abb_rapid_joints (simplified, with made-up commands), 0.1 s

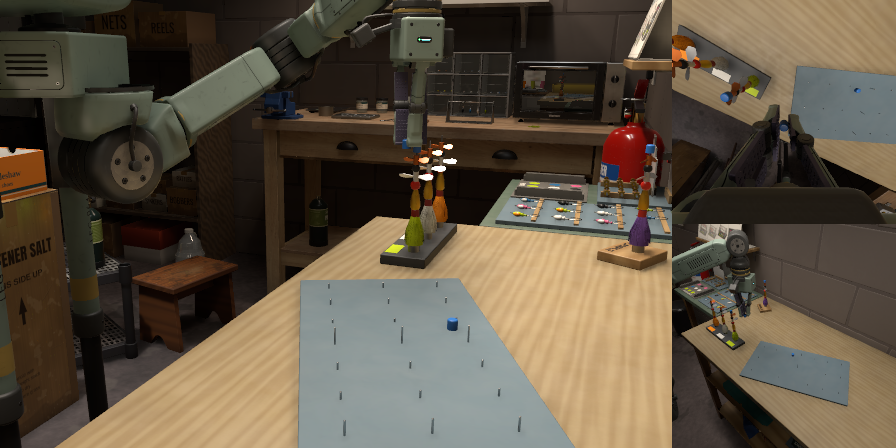R joints -53 112 63 100 62 111 112, 652 -18 207, -1 -1 -100, 19 -98 1, 11. Torso joints 602. Base. Camera 597 -918 310, -5 97 -25, 100 5 0
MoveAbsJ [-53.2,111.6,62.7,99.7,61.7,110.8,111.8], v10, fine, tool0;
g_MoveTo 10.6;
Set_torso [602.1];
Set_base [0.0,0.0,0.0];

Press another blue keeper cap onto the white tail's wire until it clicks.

MoveAbsJ [-58.0,112.4,63.6,96.2,63.1,111.6,124.4], v300, fine, tool0;
g_MoveTo 0.0;
